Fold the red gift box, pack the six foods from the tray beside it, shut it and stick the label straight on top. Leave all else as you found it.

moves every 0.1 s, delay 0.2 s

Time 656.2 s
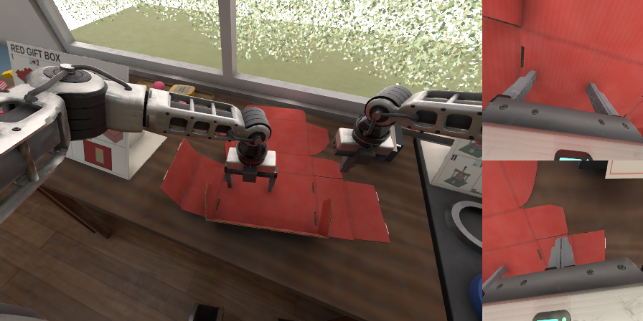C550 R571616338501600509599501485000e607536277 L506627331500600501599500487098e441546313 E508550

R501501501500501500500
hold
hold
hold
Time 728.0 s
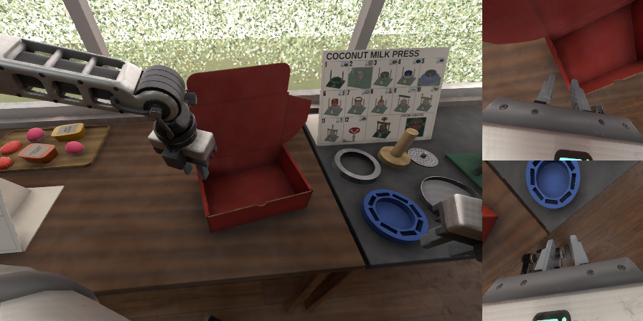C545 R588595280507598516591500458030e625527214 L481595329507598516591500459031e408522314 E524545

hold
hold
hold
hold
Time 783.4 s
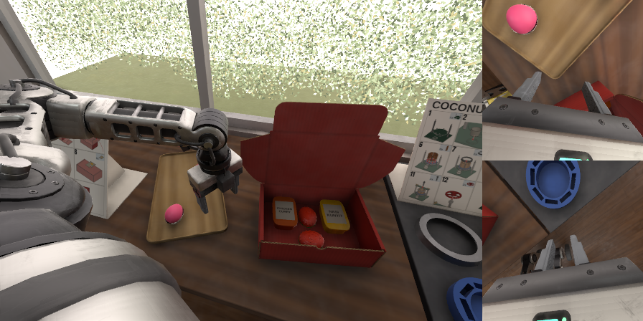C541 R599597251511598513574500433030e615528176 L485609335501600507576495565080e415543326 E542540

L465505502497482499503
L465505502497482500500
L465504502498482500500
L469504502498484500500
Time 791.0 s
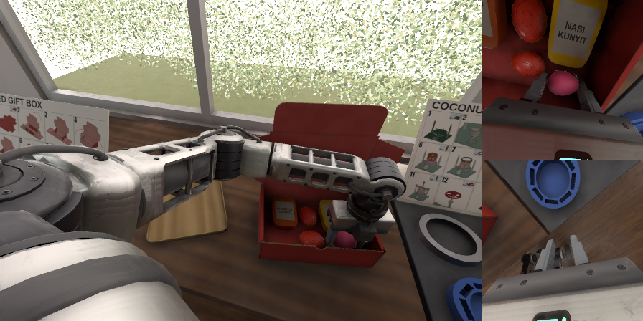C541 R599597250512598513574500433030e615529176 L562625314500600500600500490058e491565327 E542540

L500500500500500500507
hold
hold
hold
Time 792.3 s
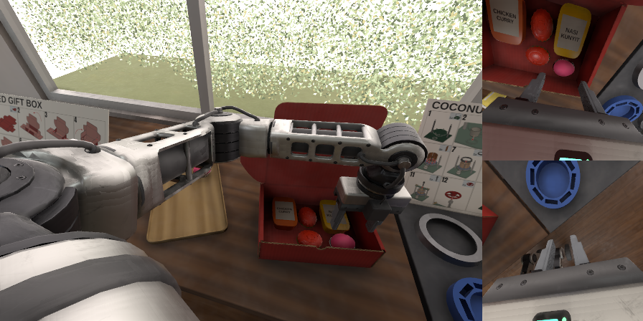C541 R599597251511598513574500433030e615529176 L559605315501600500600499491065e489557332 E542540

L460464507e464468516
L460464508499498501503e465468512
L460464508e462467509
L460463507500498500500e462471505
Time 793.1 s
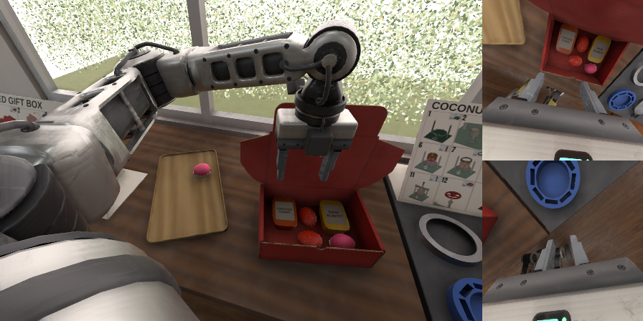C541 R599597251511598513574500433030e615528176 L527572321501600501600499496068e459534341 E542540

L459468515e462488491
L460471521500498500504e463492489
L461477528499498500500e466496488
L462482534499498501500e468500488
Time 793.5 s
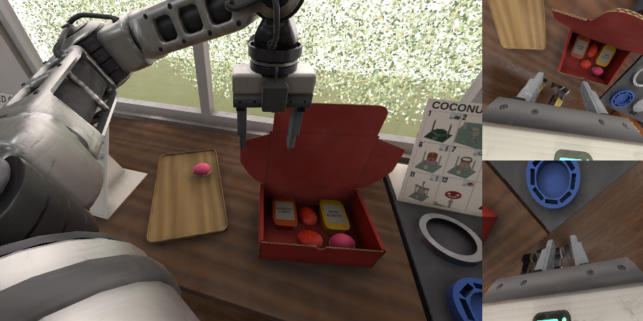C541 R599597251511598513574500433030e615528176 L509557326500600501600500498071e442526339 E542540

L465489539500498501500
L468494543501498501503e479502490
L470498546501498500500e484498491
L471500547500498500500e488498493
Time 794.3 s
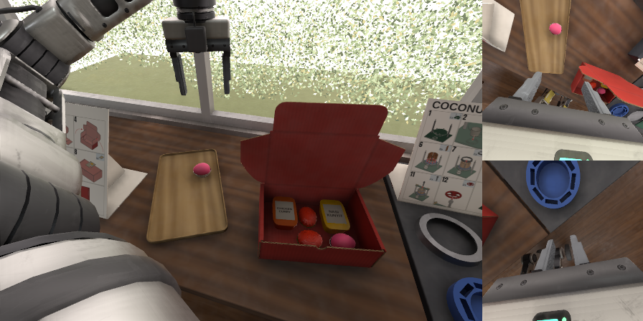C541 R599597251512598513574500433030e615528176 L480548360501600499600499503078e423525330 E542540

L481537531501497501500
L488547522501497500500
L494552512501498500500
L497554505501498500500
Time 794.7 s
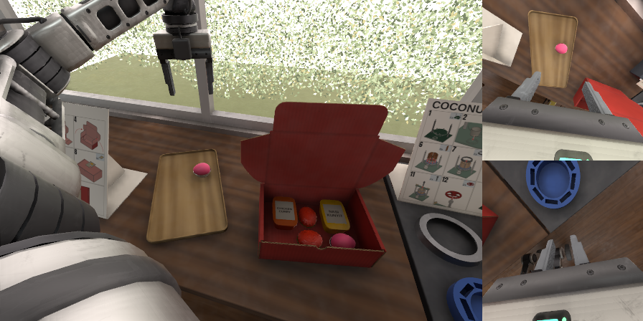C541 R599597250512598513574500433030e615528176 L470558377500600499600500507081e421528330 E542540

L500555502
L500555501501498500500
L500554500
L500553499500498500500e501506501
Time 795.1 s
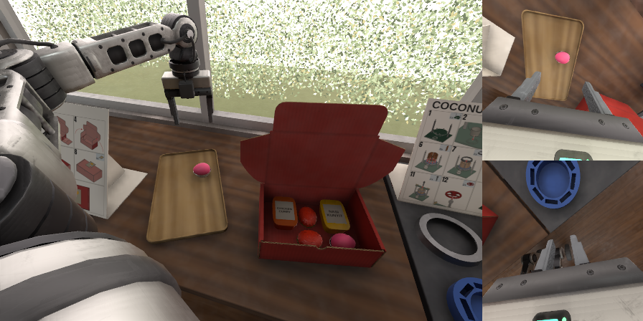C541 R599597251512598513574500433030e615528176 L468581380500600500600500510081e418533328 E542540

L500548500e504504504
L501540500500499500500
L501528500
L500518500
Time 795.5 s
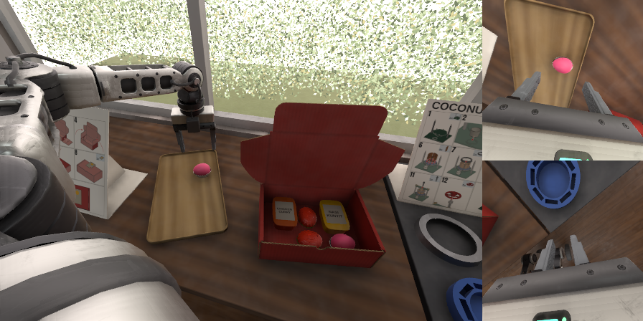C541 R599597251512598513574500433030e615528176 L468605380500600500599500512081e419536329 E542540

L500509500
hold
hold
hold
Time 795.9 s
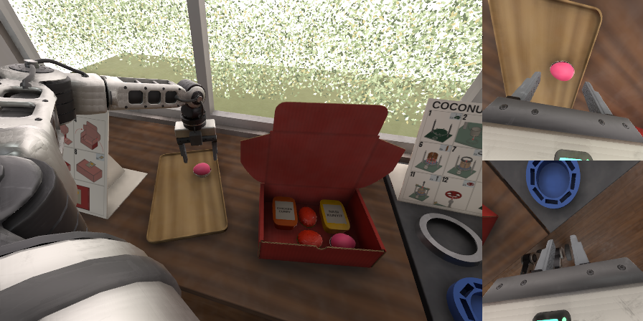C541 R599597251512598513574500433030e615528176 L468613380500600500599500513081e421538330 E542540

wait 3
L499509501500499500500
L499519502500498500500
L499522501
L500520500
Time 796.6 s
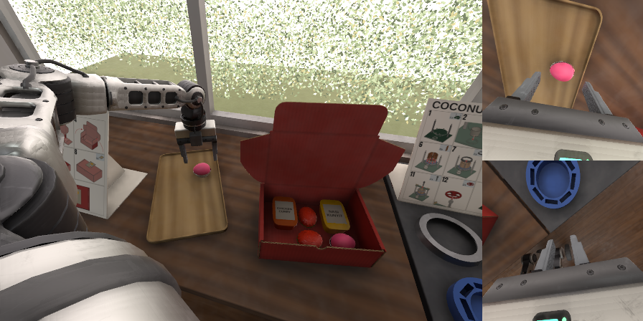C541 R599597251512598513574500433030e615528176 L468615380500600500599500513081e421538330 E542540

L500518500
L500517500
L499511500
hold
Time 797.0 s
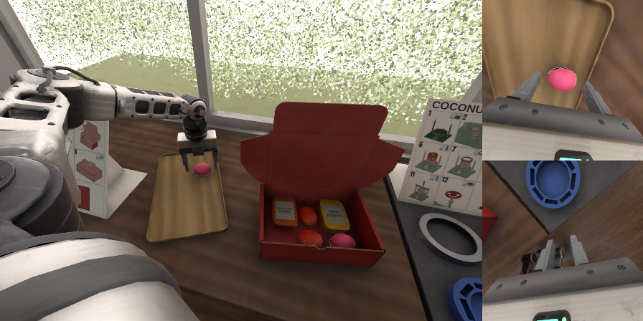C541 R599597251512598513574500433030e615528176 L468623380500600500599500515081e423540331 E542540

hold
L501500500500500500474
hold
L500500500
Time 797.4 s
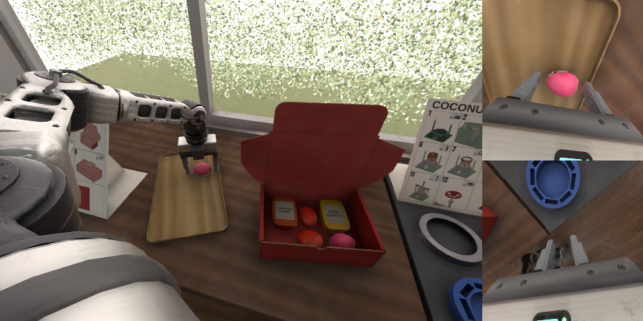C541 R599597251512598513574500433030e615528176 L468626380500600500599500515081e424541332 E542540

hold
hold
L500500500500500500496
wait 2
L500482499
L501465497
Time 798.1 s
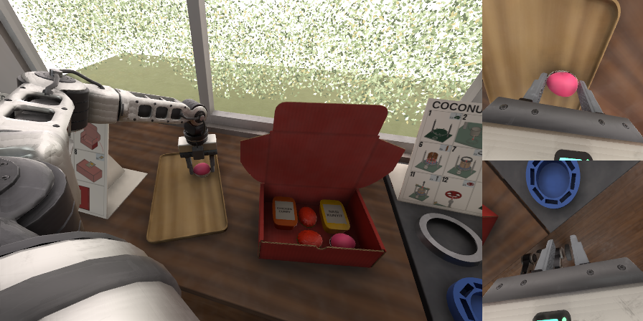C541 R599597251512598513574500433030e615528176 L468626381500600500599500515058e424541332 E542540

L503462488500501500500
L505471478500502500500
L508481466500502500500
L511487456500503500500
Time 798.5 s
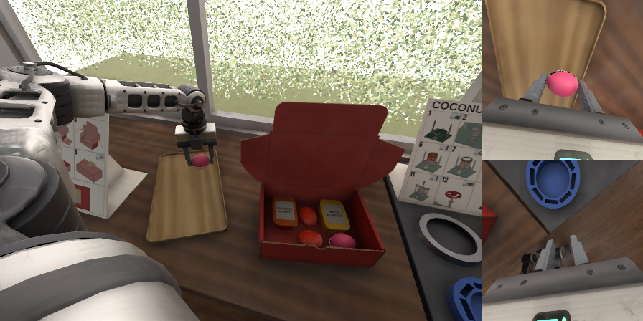C541 R599597251512598513574500433030e615528176 L469614377500600500599500513058e420538330 E542540

L512489451499504500500
L513490451499504500500
L516491453499504500500
L519492455499504500500
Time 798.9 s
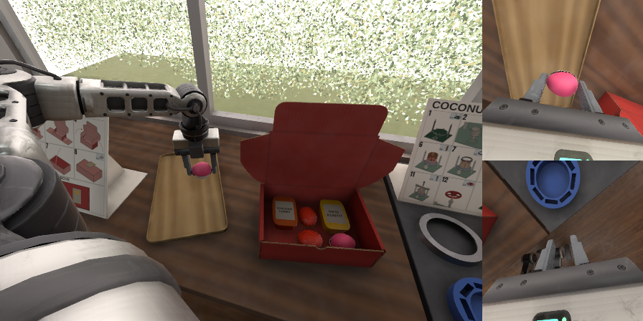C541 R599597251512598513574500433030e615528176 L473608358500600500600500509058e412536324 E542540

L526494461499504499500
L532496466499504499500
L539498471500503500500e529500523
L544499475500503500500e540500526
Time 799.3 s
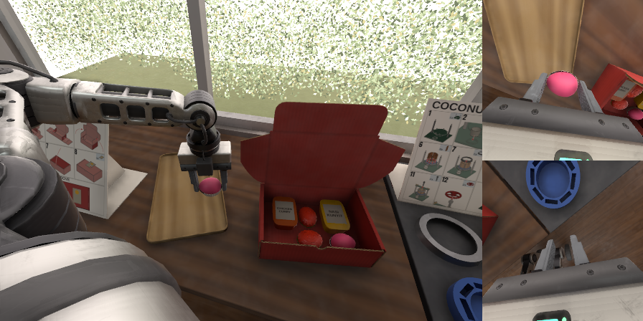C541 R599597251512598513574500433030e615528176 L483604340500600500600500503058e412536324 E542540

L547499479500504500500e546500526
L548500479499504500500
L548499479499504499500
L547499479500504499500
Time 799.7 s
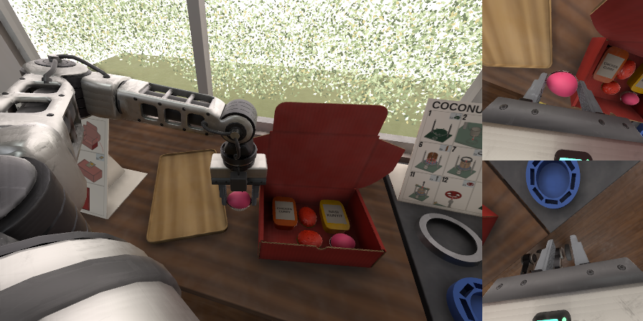C541 R599597251512598513574500433030e615528176 L502604329499600500600501497058e428537334 E542540

L542500482500503500500
L536500485500503500500
L526500489
L516500493500501499500
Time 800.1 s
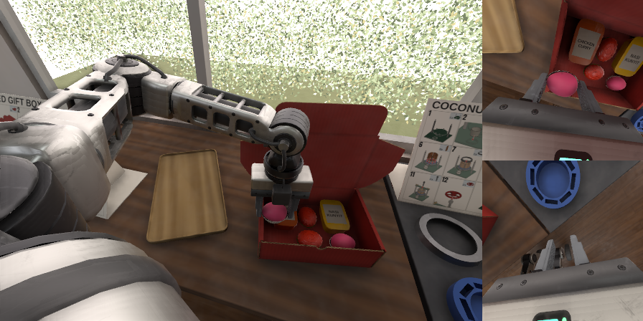C541 R599597251512598513574500433030e615528176 L521604321499600500600501492058e450538341 E542540

L508500497
hold
L500499500
Le501495500
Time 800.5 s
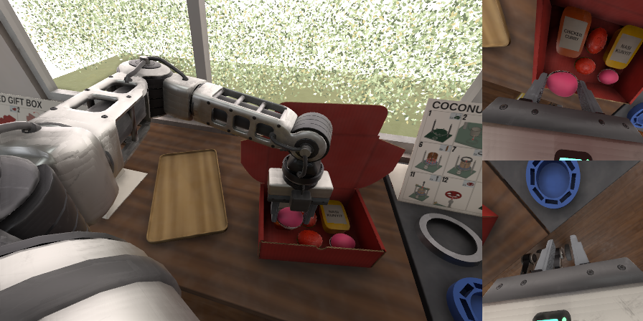C541 R599597251512598513574500433030e615528176 L527604318500600500600500491058e459539341 E542540

hold
hold
hold
L500515500
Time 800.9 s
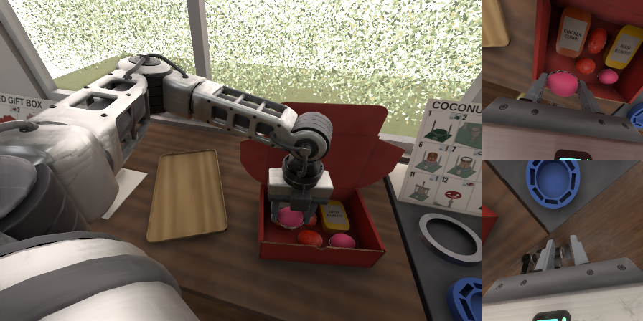C541 R599597251512598513574500433030e615528176 L527604318500600500600500491058e459538341 E542540

L500529500
L499534500
L500532500
L500530500
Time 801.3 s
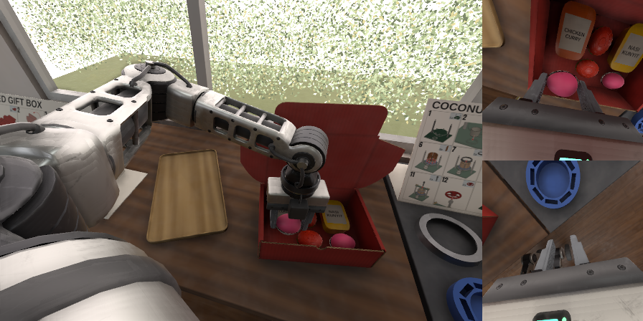C541 R599597250512598513574500433030e615528176 L527612318500600500600500491058e460541341 E542540

L500526500
L500519500
L500513500
L500506499
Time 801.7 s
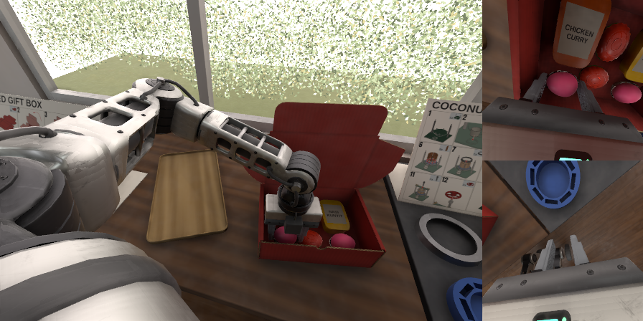C541 R599597250512598513574500433030e615528176 L527624318500600500600500491058e462547340 E542540

L500502500500501500514
L500500500500501500507
L500500500500500500500
hold
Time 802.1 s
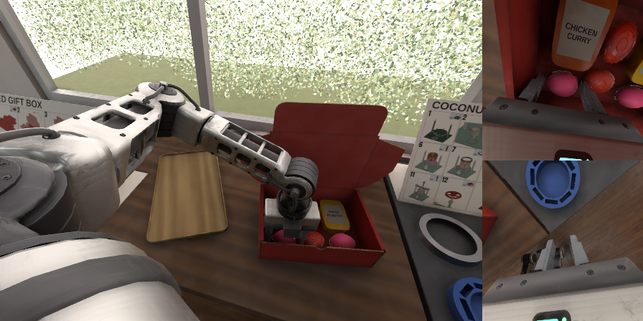C541 R599597251512598513574500433030e615528176 L527627318500600500600500490072e462549340 E542540

hold
hold
L500484500
L500468500
L500458500
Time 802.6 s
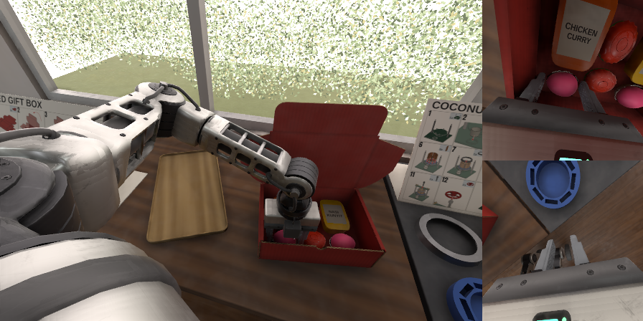C541 R599597250512598513574500433030e615528176 L527626318500600500600500490065e462549340 E542540

L498457501
L486465506
L472478512500501500489
L460490516500504499500
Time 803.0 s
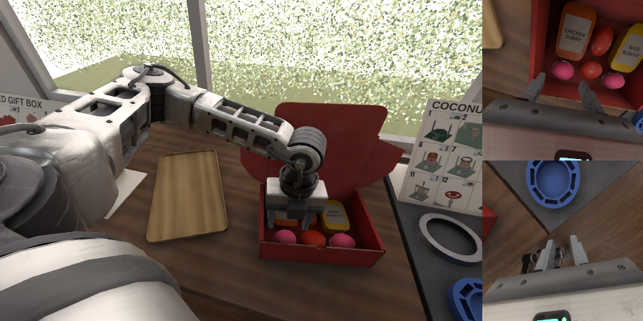C541 R599597251511598513574500433030e615528176 L526608318501600500600499490065e459542341 E542540

L453498516501506498477
L451503513502508496500
L451506509503510495469
L452510504504513494500
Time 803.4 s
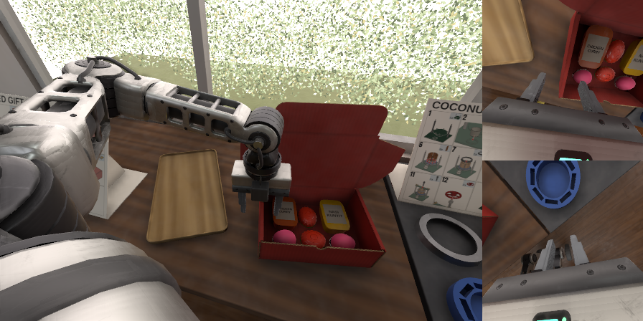C541 R599597251511598513574500433030e615528176 L508605325503600501599497484048e440538338 E542540

L455512500505515494494
L460514497505515494500
L464514496506515494500
L467513494506515494500e464492459
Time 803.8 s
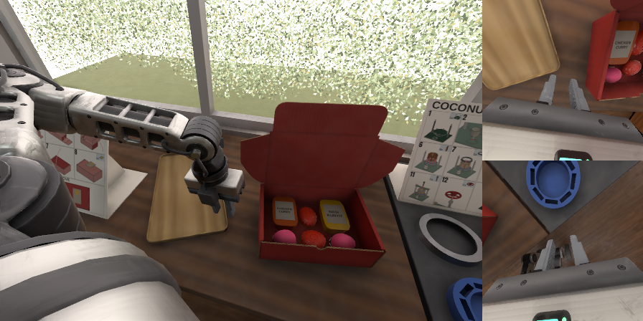C541 R599597251511598513574500433030e615528176 L488609326514599506593489464027e413537325 E542540

L470513494506515494500e468492458
L472513494507515494500e475490460
L473512494508515494500e480486462
L475511494508515494500e485485466
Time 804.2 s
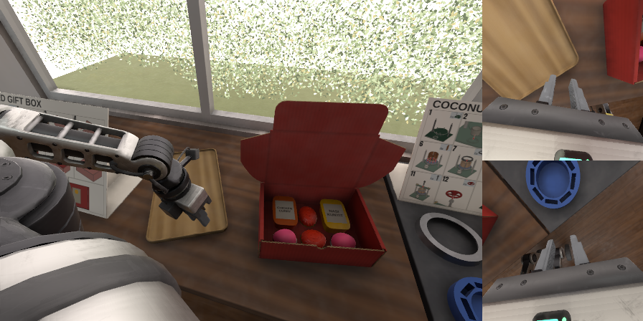C541 R599596251512598513574500433030e615528176 L474614324525596510581485443027e397533307 E542540

L477510495508516495500e490486472
L486506497510523500500e499484492
L495502499512531504500e508477513
L500500500512532505500e512477520
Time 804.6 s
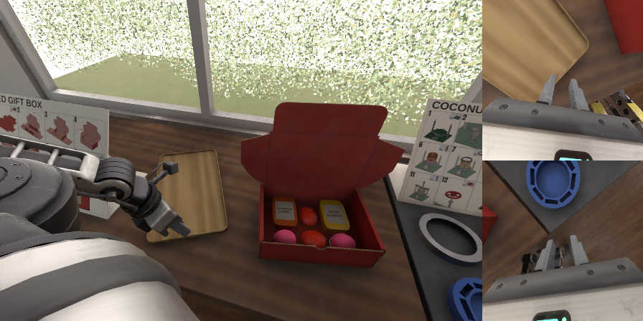C541 R599597251512598513574500433030e615528176 L464620322535592514563488424027e390528292 E542540

L500500500510527505500e512482518
L501500500508519503500e509488513
L501500500505513502500
hold
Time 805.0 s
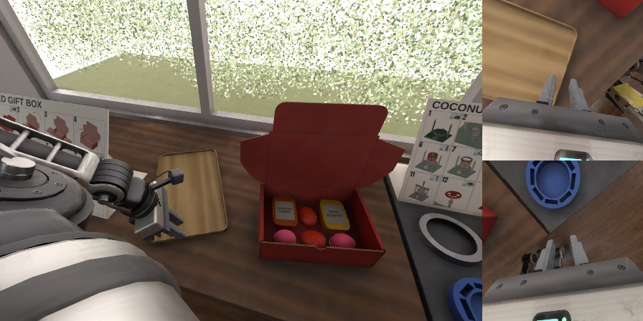C541 R599597251512598513574500433030e615528176 L464620322535593514525505403027e394519298 E542540

hold
L500500500500500500500
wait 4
L500508500e504504508
L500517500500500500497e504509513
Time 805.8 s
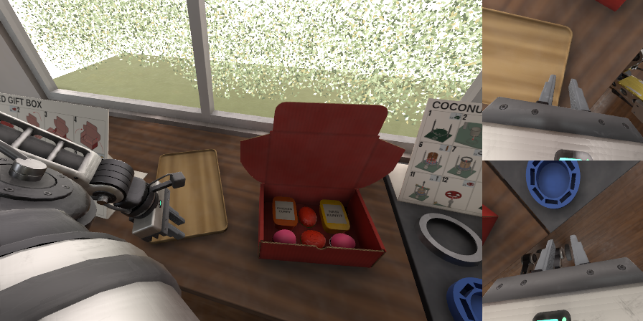C541 R599597251512598513574500433030e615528176 L464620322535592514517509402027e396517300 E542540

L500520500e504513513
L500518500e503514510
L500511500
hold
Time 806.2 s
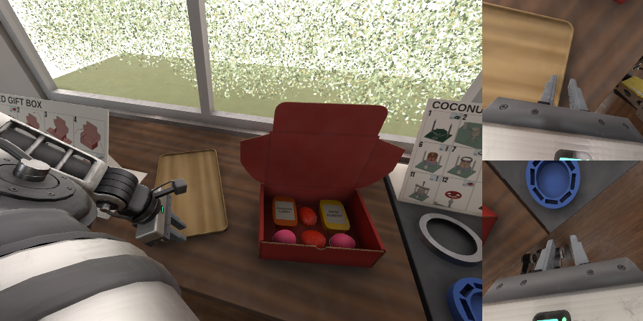C541 R599597251512598513574500433030e615528176 L464625322535592514517509402024e397520304 E542540

hold
L500500500500500500476
hold
hold
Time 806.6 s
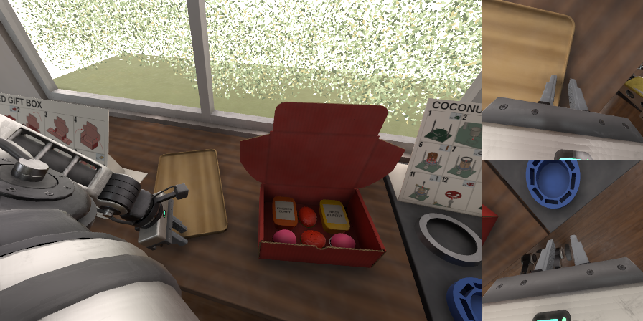C541 R599597251512598513574500433030e615528176 L464628322535592514517509402024e398523306 E542540

hold
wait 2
L501500504500499500500
L503500509500498500500
L505500515501497500500
